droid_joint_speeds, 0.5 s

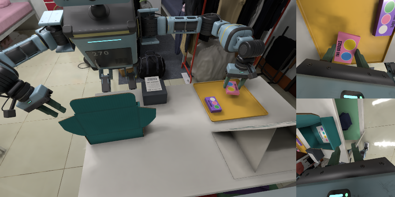R joints 113 49 -67 99 104 -85 50, 533 -188 120, -1 46 -89, 0 -89 -46, 35. L joints 138 86 -104 83 91 -91 -21, 437 628 58, 0 0 -100, -31 -95 0, 57. Torso joints 320. Base. Camera 960 132 586, -69 7 -72, 13 99 -3

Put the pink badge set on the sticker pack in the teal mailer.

[0.00, 0.00, 0.00, 0.00, 0.00, 0.00, 0.00, 0.68, 0.02, -0.01, 0.05, 0.05, 0.00, -0.07, 0.08, 0.57, 0.000, 0.000, 0.000, 0.000]
